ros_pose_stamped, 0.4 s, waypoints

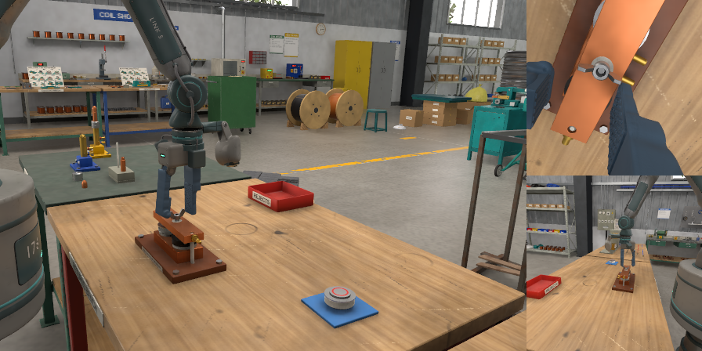R 474 40 114, -1 -1 -100, 85 52 -1, 52. Base. Camera 444 -904 432, 20 95 -25, 98 -20 2
pose: {position: {x: 0.4738, y: 0.0403, z: 0.1139}, orientation: {x: -0.488, y: -0.873, z: 0.004, w: 0.001}}
gripper: {position: 0.0520}
base: {forward: 0.0000, left: 0.0000, turn_left: 0.000}

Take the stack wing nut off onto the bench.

pose: {position: {x: 0.4691, y: 0.0583, z: 0.1077}, orientation: {x: -0.487, y: -0.873, z: 0.002, w: 0.001}}
base: {forward: 0.0000, left: 0.0001, turn_left: 0.000}
